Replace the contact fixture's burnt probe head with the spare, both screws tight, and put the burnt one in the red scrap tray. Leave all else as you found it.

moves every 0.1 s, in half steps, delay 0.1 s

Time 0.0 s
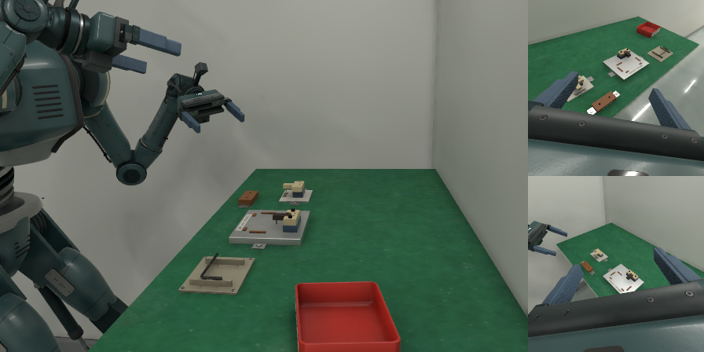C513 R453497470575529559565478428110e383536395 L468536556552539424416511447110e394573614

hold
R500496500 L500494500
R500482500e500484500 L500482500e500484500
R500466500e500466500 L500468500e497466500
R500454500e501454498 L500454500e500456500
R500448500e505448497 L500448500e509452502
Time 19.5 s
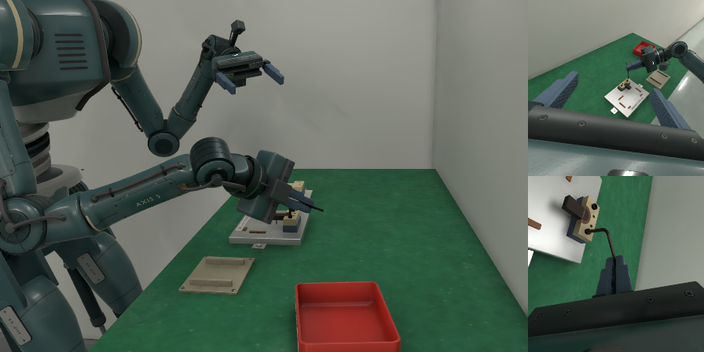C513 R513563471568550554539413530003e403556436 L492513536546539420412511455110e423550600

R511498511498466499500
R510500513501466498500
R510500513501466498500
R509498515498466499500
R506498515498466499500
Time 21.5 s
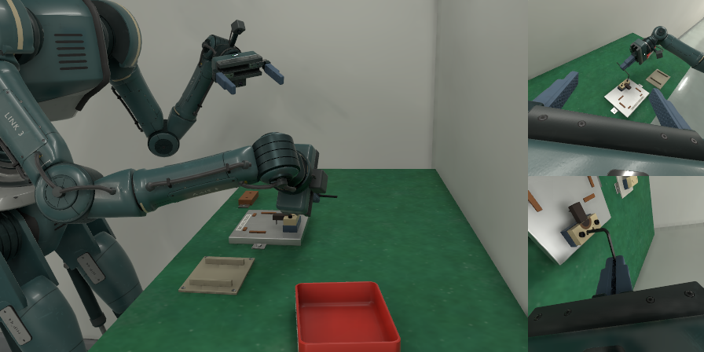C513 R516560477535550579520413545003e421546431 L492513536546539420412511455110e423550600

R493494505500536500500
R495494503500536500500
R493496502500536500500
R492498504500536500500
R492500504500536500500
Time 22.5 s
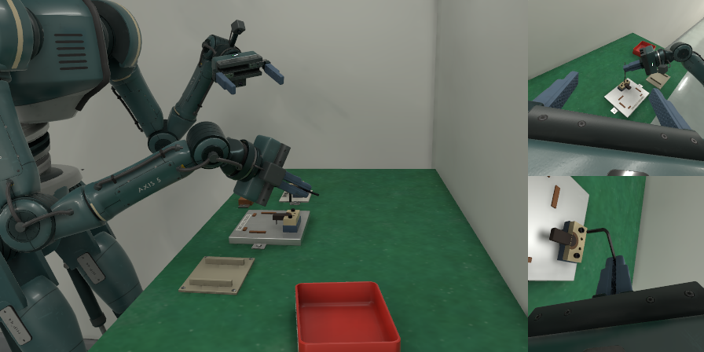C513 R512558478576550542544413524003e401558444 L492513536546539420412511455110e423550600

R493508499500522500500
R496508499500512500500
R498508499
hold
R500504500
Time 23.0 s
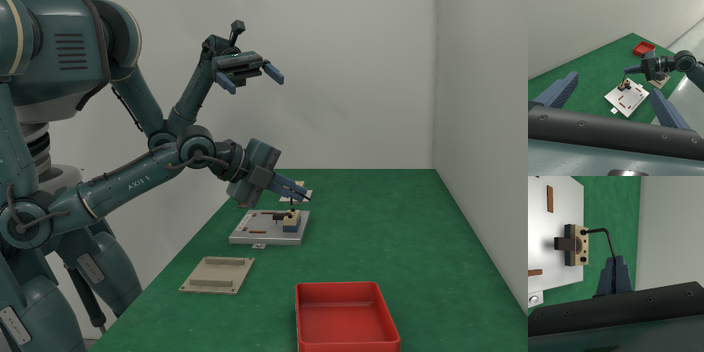C513 R511560478582549528546413516003e396560454 L492512536546539420412511455110e423550600

hold
hold
hold
R502502501501498498500
R504506501502496497500
R504508501
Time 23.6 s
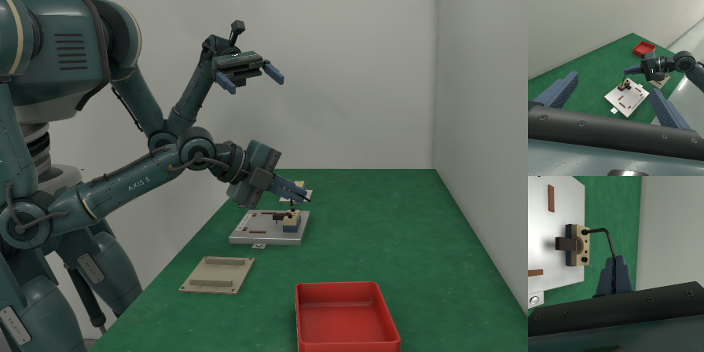C513 R511560478582549529546413516003e396560453 L492513536546539420412511455110e423550600

R503506500
R500504500
hold
R500502500
R500502503
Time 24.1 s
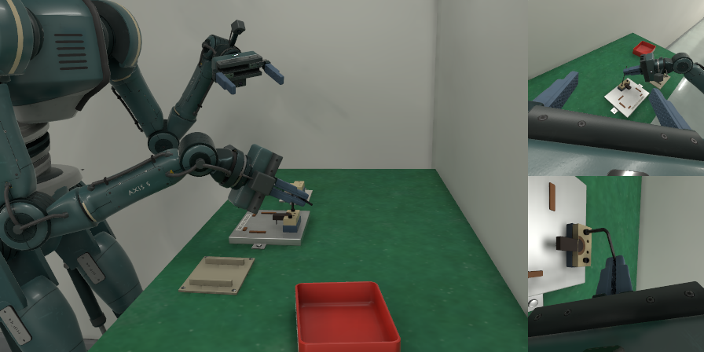C513 R512562478582548530545412516003e396560452 L492513536546539420412511455110e423550600

hold
R497500500
R497502498
R500502497
hold
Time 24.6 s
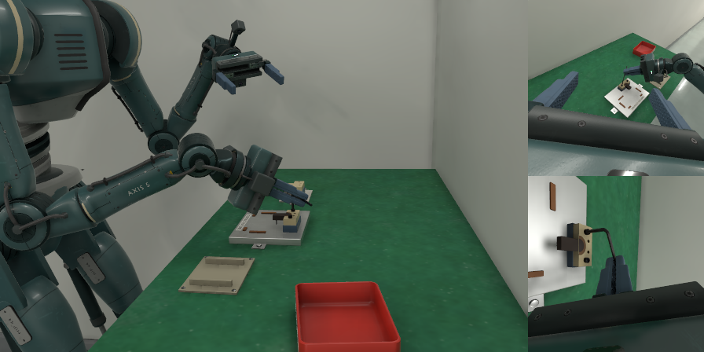C513 R511562478583548530545412516003e395560452 L492513536546539420412511455110e423550600

R504500498
R503500500
R502500501
hold
R499500502
hold
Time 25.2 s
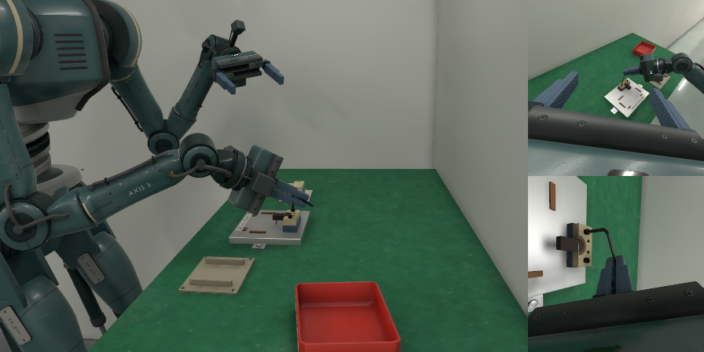C513 R512562478582548530545412516003e396560452 L492512536546539420412511455110e423550600

hold
R500502500
hold
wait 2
R505500504500484500500
R512500507500470500500
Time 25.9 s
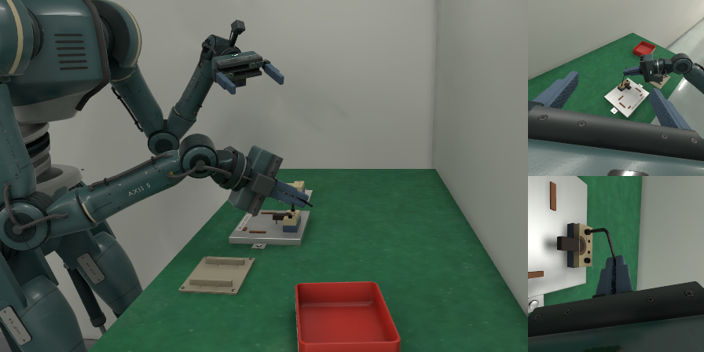C513 R512563478582548530545412516003e396560452 L492513536546539420412511455110e423550600

R514500508499464502500
R513500510500464500500
R513500510500464500500
R511500509498466499500
R510500510498468499500
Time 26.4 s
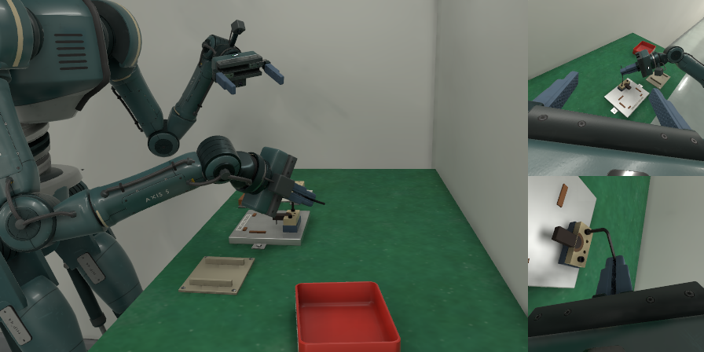C513 R515563481566548557537412531003e408554435 L492513536546539420412511455110e423550600

R510500510500466500500
R510500513500464500500
R507500513498466499500
R507500513498466499500
R506500515498466499500
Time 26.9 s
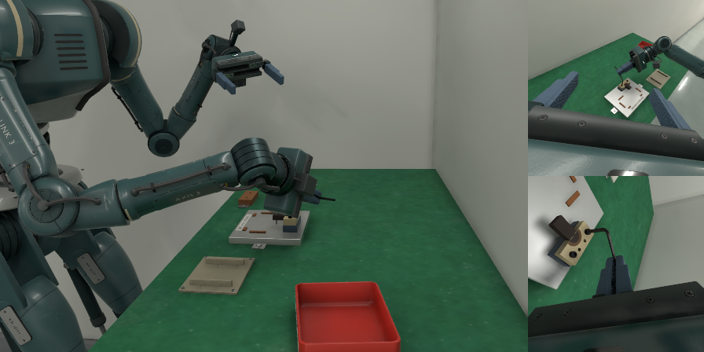C513 R517563484547548574526412540003e418548432 L492513536546539420412511455110e423550600

R506502515498466499500
R503500515500468500500
R503500510500480500500
hold
hold
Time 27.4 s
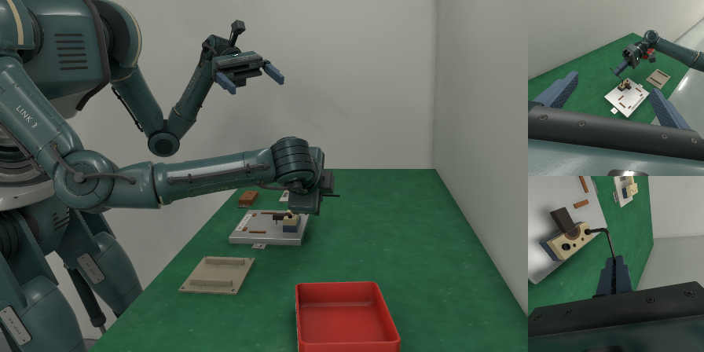C513 R519563487524549584514413547003e430540434 L492513536546539420412511455110e423550600

hold
R500500500500502500500
R498500499500504500500 L500500500500500500460
R500500497500508500500 L501504496504504498460
R498498496502508501500 L501506488507510495460
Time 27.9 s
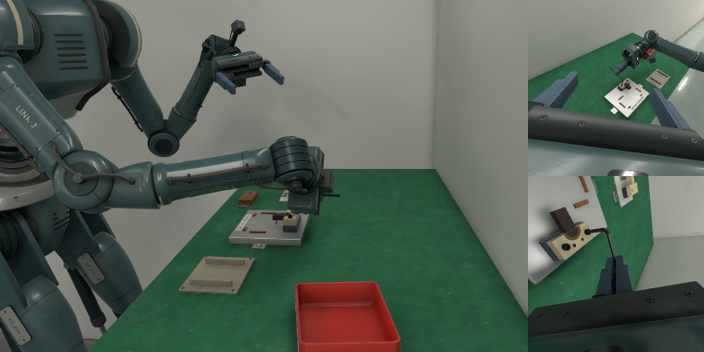C513 R518563487526549583514413547003e430540433 L492513536546539420411511455106e423550600

R500492497500506503500 L503512480512518494460
R497486498497502500500 L504518472516524492460
R491484493492494497500 L503520470519528489460
R483488486486486492500 L505522468521530489460
R476492482480480490500 L506522467521532489460
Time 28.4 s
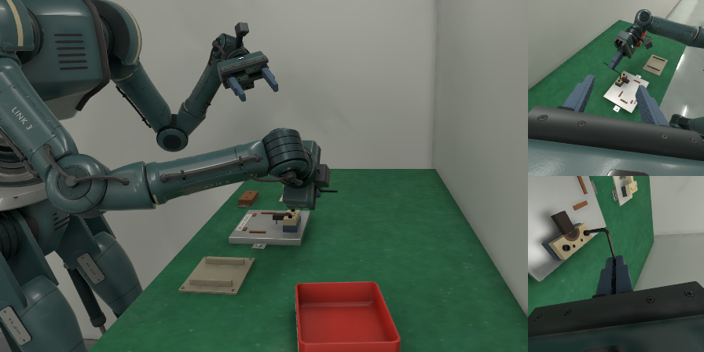C513 R517560485527551581514414550003e428541432 L493517530533547418406523476061e430547601

R470494477475478486500 L505522468521532489462
R467494474474476485500 L505522468520530488500
R468494475474476485500 L505522468520530488500e542484479
R468496475473476486500 L505522468521530489500
R470498474474476487500 L505522471521530489500
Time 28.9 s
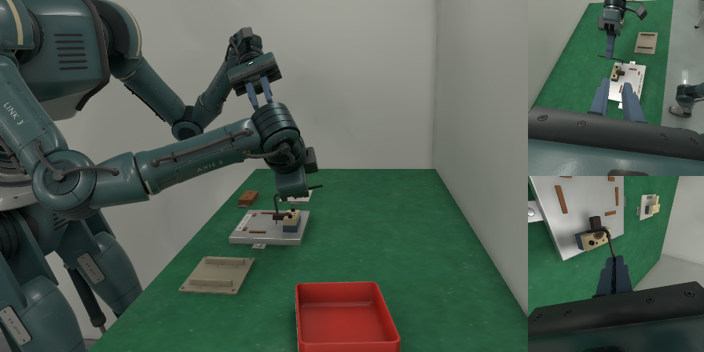C513 R508559478518568571488430570003e426538423 L495524520513562423407535513018e444540597

R470500474475476486500 L505520471520530488500
R470502474474478485500 L506520469520530488500
R471504475473478486500 L506522469521530489500
R470506474474476487500 L507522472521530489500
R471506472475476486500 L507522472521530489500
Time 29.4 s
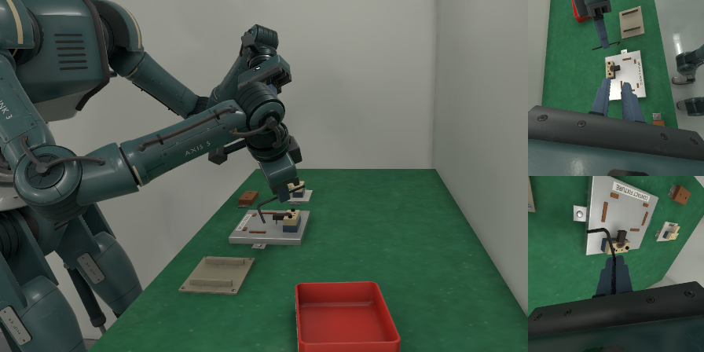C513 R501559472515580558466449579003e424536417 L496529513501574433418539542018e453535592

R470508474474476485500 L507522472521530486500
R471508475473478486500 L507520472521530486500
R471508472473478486500 L508520473521530489500
R472506471474476487500 L509520472521530489500e534464473
R473506473475476486500 L508522473520530488500e532464472
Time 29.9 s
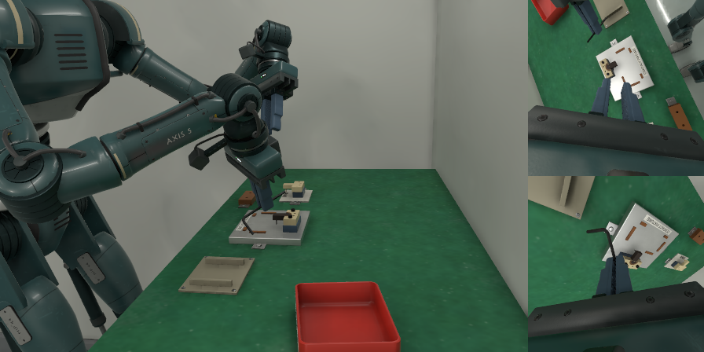C513 R493561464516590540443475578003e420534410 L499535506493586450438535570018e462528584

R473506473474476485500e482484471 L510520475520530488500
R473508473473478486500 L508520473521530489500e526466464
R474508472474478487500 L509520472521530489500e529456467
R473510473474476487500 L513520474520530488500
R473510473474476485500 L511518476520530488500
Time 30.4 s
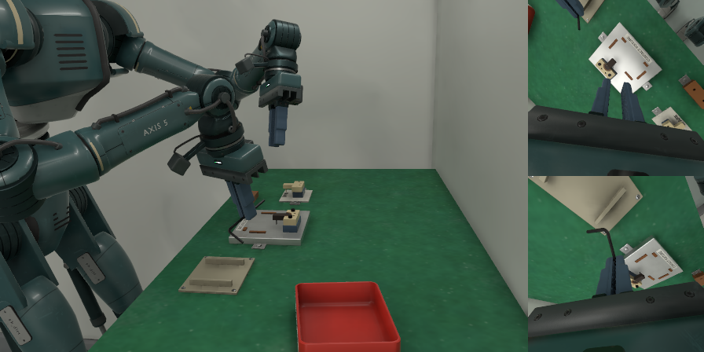C513 R485564456522595520424505565003e414530401 L502541498491596472467524592018e472516573

R473514473474478485500 L510520475521530489500
R474516472475478486500 L511520473521530489500
R475518473473476486500 L514520473520530488500
R475518473473476486500 L511520476518528486500
R475518473474478485500 L510524477517526488500
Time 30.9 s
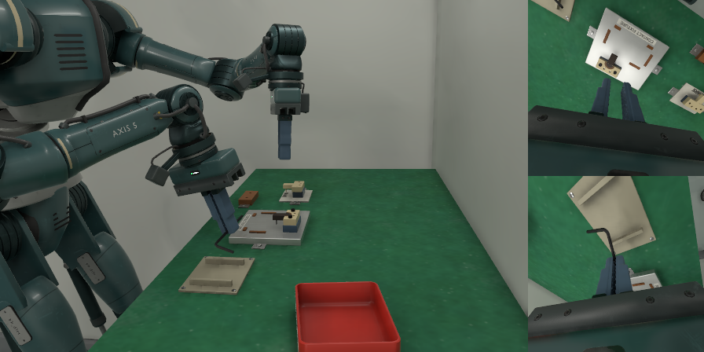C513 R478568450532595504415527545003e408528396 L505546492496600491494508599018e474510562

R474518475474478485500 L508538483513518493500
R474518475474478487500 L503548490508510496500
R479516478479480488500 L501554496
R484516482482484491500 L501550498
R489518489489490494500 L500538500
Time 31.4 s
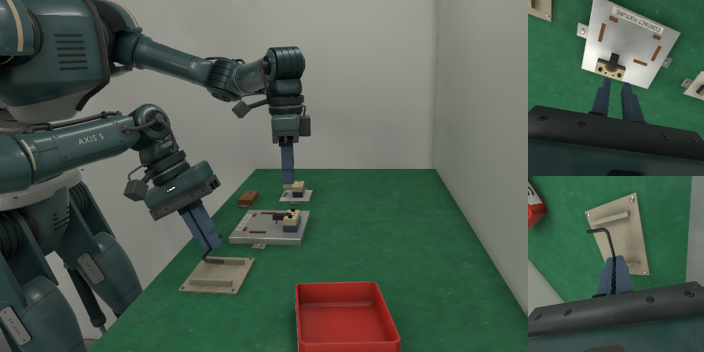C513 R472572443545589491413546519003e399525390 L506557488500600500505500600018e473510554

R495516496 L500524500
R498512499498500499500 L500516500
R500508500 L500508500
L500502500
hold
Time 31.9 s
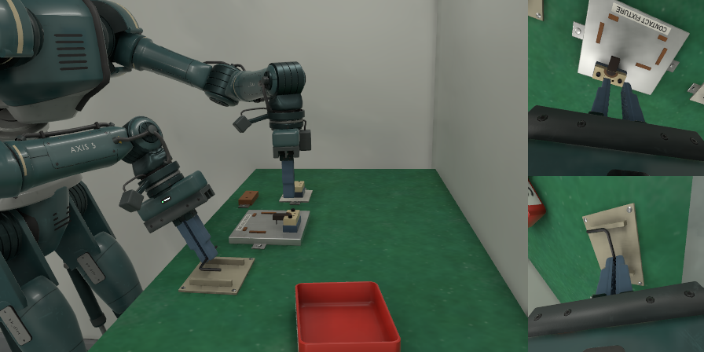C513 R471576442547588489414548515003e397526390 L506562488500600500505500600018e472513554

L500500500500502500500
hold
hold
R501502498 L502504501500500500494
R501506498 L502508504e496510502
R500510500 L503516505
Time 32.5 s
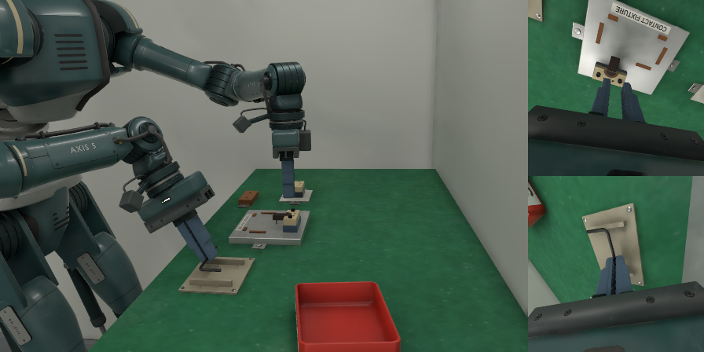C513 R471576442547588489414548515003e397526390 L507563489500600500506500600012e472514554

R500510500500500503500 L505520507498500499500
R500510500 L505524507
R500508500 L505526507
R500506500 L503520505
R500504500500500500510 L503514502
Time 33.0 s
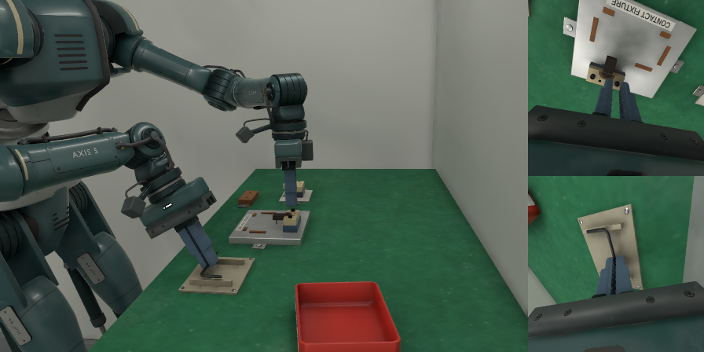C513 R471578442546588489413547515003e397527390 L508569490500600499506500600012e471516555

R500502500500500500507 L500510500
L498506499
hold
hold
L500500500500500500488
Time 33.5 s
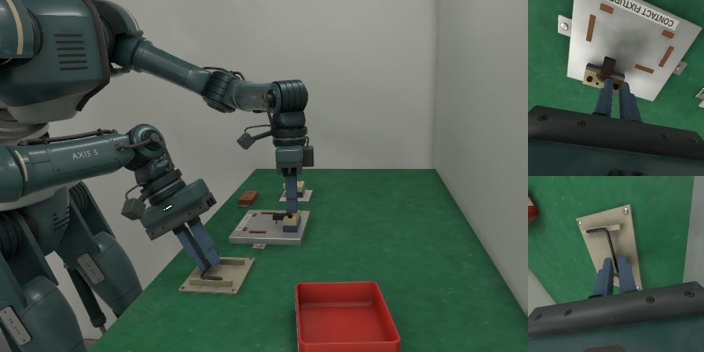C513 R471579442546588490413547515010e397527390 L508571491500600499506501600012e471517555

hold
hold
hold
R500498500
R497494500
R493486502500500500520 L500500500500476500500
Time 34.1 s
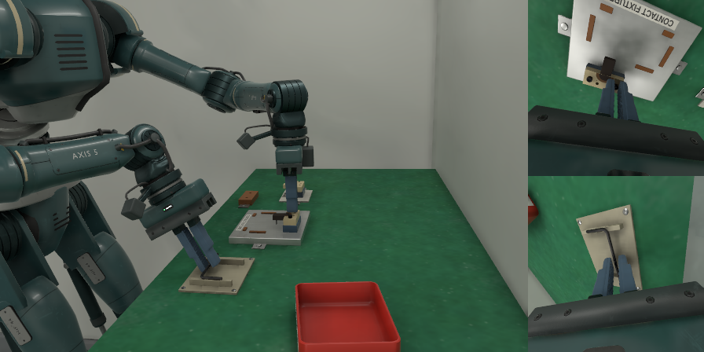C513 R471578442546588489413547515010e397526390 L508571491500600499506500600007e471517555

R490480503 L500500500499432502500
R488472503 L500500500497400500500
R485466503500498500500 L500500500497390500500e488522493
R489470501496492499540 L500498500499390502500
R498478496492482501540 L500498500499392502500
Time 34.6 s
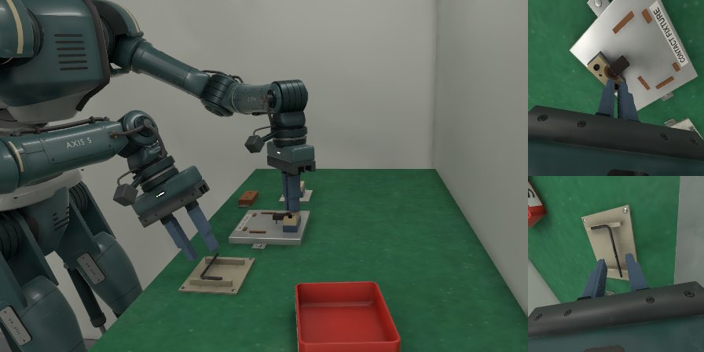C513 R468572442546588490413547515030e396524389 L508571490500600499445501584007e469520554

R507484491488472503540 L500498500500390500500
R514486488486468502532 L500498500500390500500
R518488486484466500500 L500498500497390500500e485522490
R518490486483466502500 L499498502497392500500e491514495
R518490486483464502500 L499498502499390502500
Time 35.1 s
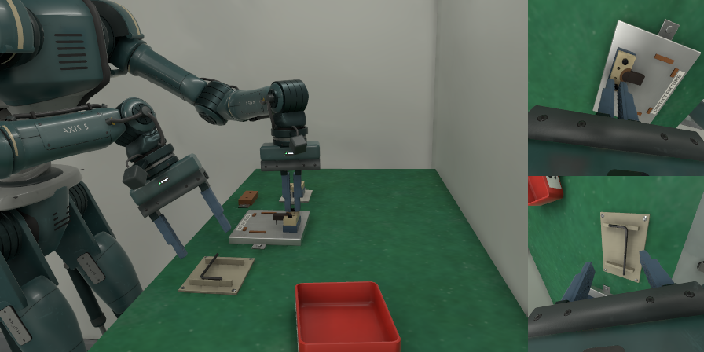C513 R471568439548587491413546484079e397518386 L508571490501600499401500487007e466525552

R518490486483464502500 L499498502499390502500e502498501
R517490488484466500500 L499498502499390502500
R517490488484466500500 L499498502499390502500e503496502
R518490486483466502500 L497498500499390502500
R518490486483466502500 L497498500499392502500e502498501
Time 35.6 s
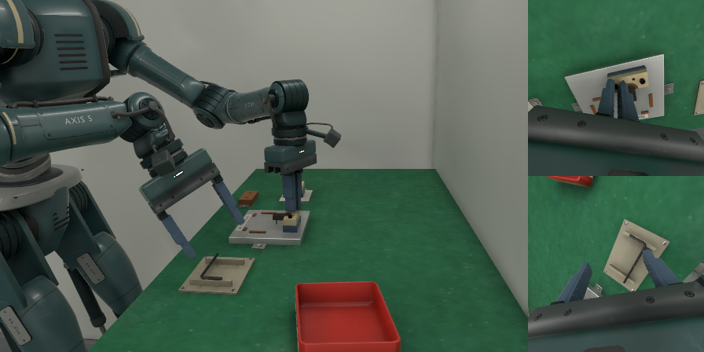C513 R476565436549587494423540450080e398513384 L508571491501600499459500409007e465525551

R518490486484464500500 L497498500499390502500
R515492487484466500500 L497498500499392502500e502498501
R517490488483466502500 L497498500499390502500
R517490488483464502500 L498498499499390502500e502496501
R518490486484464500500 L498498499499392502500e503494502
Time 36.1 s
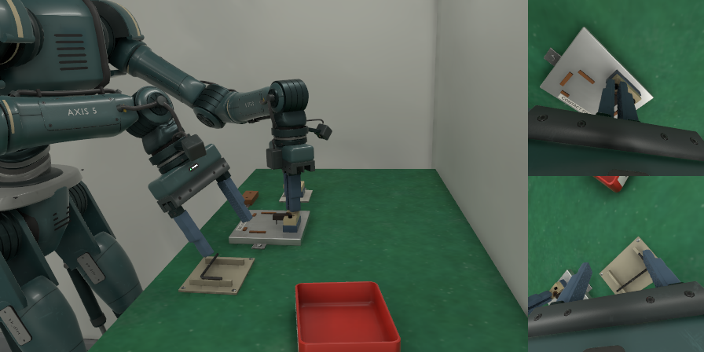C513 R481563433549587496444528423080e399509382 L508571491500600500557499418006e465525551

R517490485484466500500 L498500499497390500500e503496502
R517490485483466502500 L498498499497392500500
R518490486483466502500 L498498499497390500500
R518490486483466502500 L500498497499414502500
R515490487484464500500 L500498497499458502500
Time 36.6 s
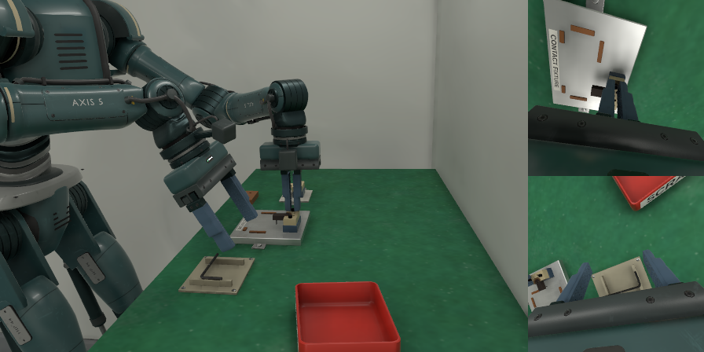C513 R486560429548588499472515405080e401506382 L508571491501600500600499503006e464527550

R515490487484464500500
R515492487483468502500
R515492491486474502500
R511496493492480501500
R504498495496488499500
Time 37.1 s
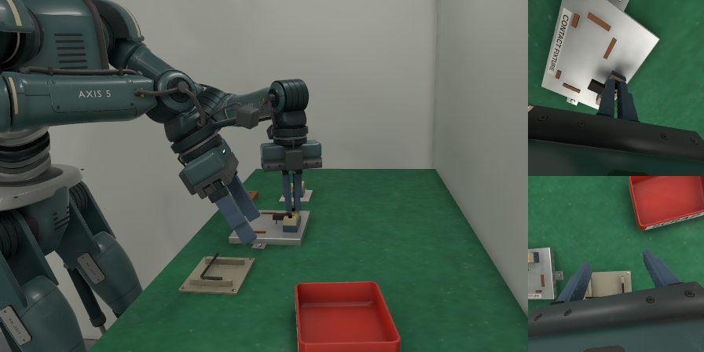C513 R489558426547588501499502400080e402504381 L508571491500600500599500514006e464527550

hold
R501500498
hold
R500500500
L500498497498502499510
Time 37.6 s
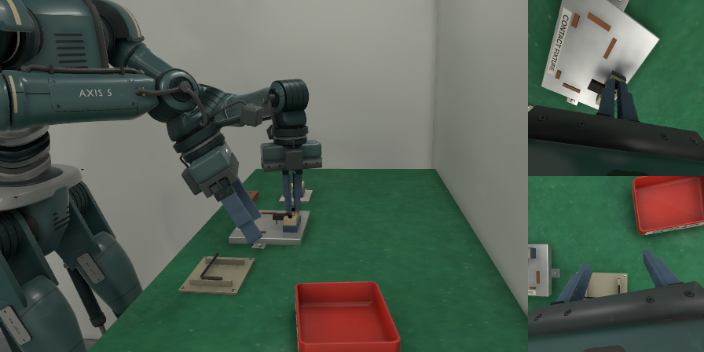C513 R490558425547588502504500400080e402504381 L508571491500600500599500514006e464527550

L500498497498502499506
hold
L502502501500500500500
L502502501500524500500
L500500500501566498500
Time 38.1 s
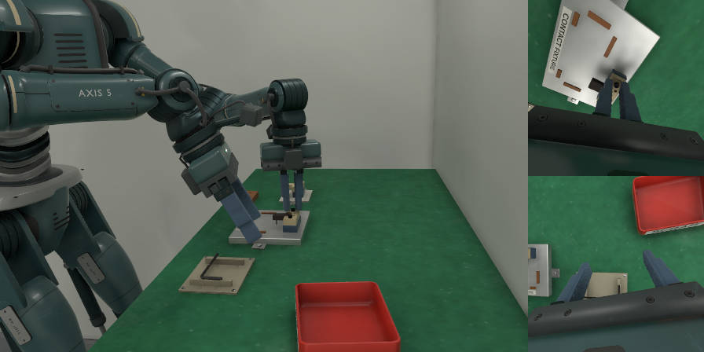C513 R490558425547588502504500400080e402504381 L508571490500600499599500511012e464526550

L500500500501596498500
L499500502503606500500
L499500502503606500500
L500500500501606498500
L500500500500608500500e509488507
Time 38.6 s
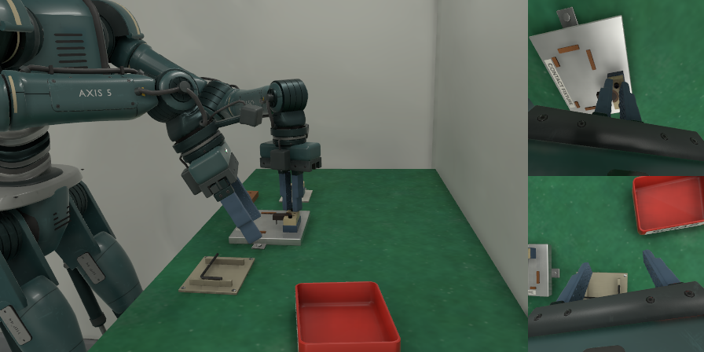C513 R490558425547588502504500400080e402504381 L508571491501600500578499437012e467523553

L500500500502608501500
L500502500503606500500
L500500500501606498500
L500500500501608498500
L500500500501606498500
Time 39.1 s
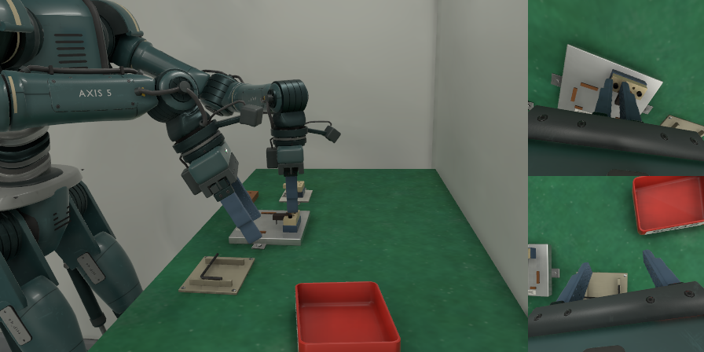C513 R490558425547588502504500400080e402504381 L508571490500600500489500401012e470518555

L500500500500604500500
L500500500502606501500e505488504
L500500500503608500500
L500502500501606498500
L502500501501606498500
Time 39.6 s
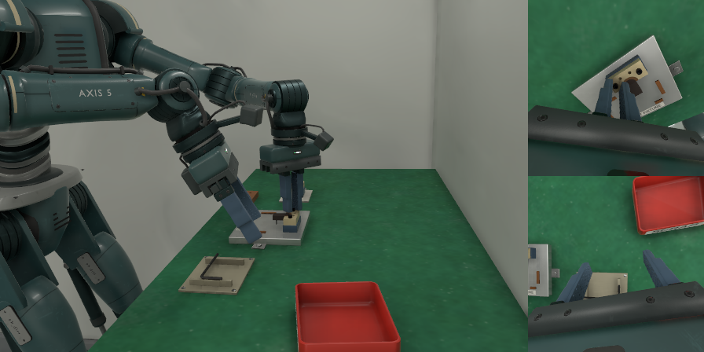C513 R490558425547588502504500400080e402504381 L508571490500600500407500463012e472513556

L500500500502608501500
L499500502502606501500
L500500500501606498500e503494502
L500500500501606498500
L500500500502606501500
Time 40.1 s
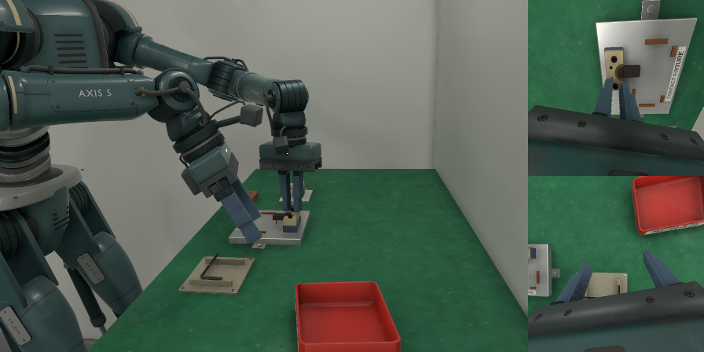C513 R490558425547588502504500400080e402504381 L508571491501600499413501550012e473511557

L500500500502608501500
L500500500501608498500
L500500500501608498500
L502500501503606500500
L500500500502604501500
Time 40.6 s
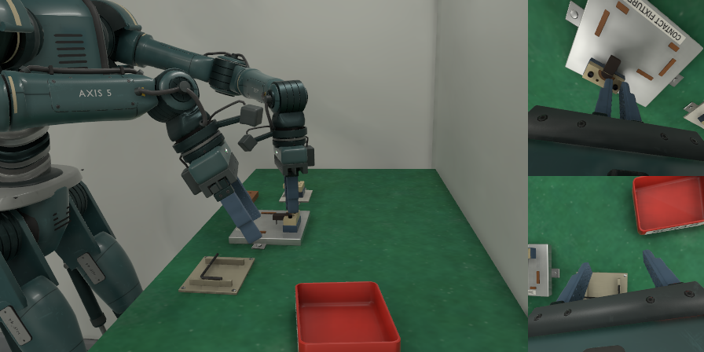C513 R490558425547588502504500400080e402504381 L508571491501600499495501600012e475507557

L498500499502606501500e500498500
L500500500500582500500
L500500500500540500500
hold
hold
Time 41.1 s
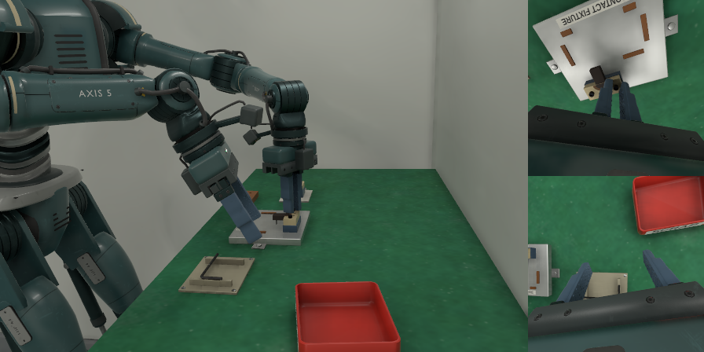C513 R490558425547588502504500400080e402504381 L508571491500600499566501575012e475506557

hold
hold
L501502498500500500488
hold
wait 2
L500500500500494500500
